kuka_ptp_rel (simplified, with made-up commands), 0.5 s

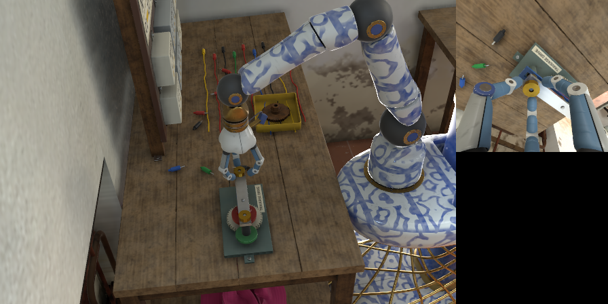R joints -3 15 -5 105 1 59 -97, 481 -14 112, 1 -1 -100, -7 100 -1, 38, tips 0 -27 146, 23 14 146, -24 14 146. Torso joints 399. Base. Camera 605 931 1037, -8 -74 -67, -98 18 -8

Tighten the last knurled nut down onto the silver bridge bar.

PTP_REL {A1 7.96, A2 0.08, A3 9.34, A4 -0.17, A5 -2.76, A6 0.22, A7 -58.21}
GRIP(30.6)
SET_thumb({thumb_x 0.0, thumb_y 3.7, thumb_z 0.0})
SET_index({index_x -2.5, index_y -1.4, index_z -0.1})
SET_middle({middle_x 2.4, middle_y -2.2, middle_z 0.1})
